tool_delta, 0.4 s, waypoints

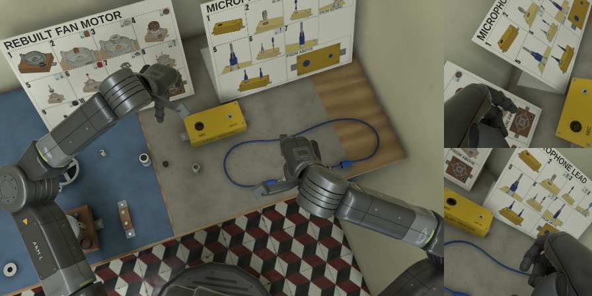R 147 867 244, 0 100 0, -11 0 99, 18, tips 17 24 106, 17 71 108, 6 44 74, -10 40 66, -21 39 59. L -119 846 393, -1 100 -6, -36 -6 -93, 57, tips 15 3 125, 15 -95 126, 6 -44 74, -10 -40 66, -22 -39 60. Base. Camera 1876, 0 95 31, 100 0 0

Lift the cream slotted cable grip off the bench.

R578526554500500482499t500500501i499500500m500500500r500500500l501500500 L474518529490502546473t501482482i501520482m500500500r500500500l500500500 B500500500
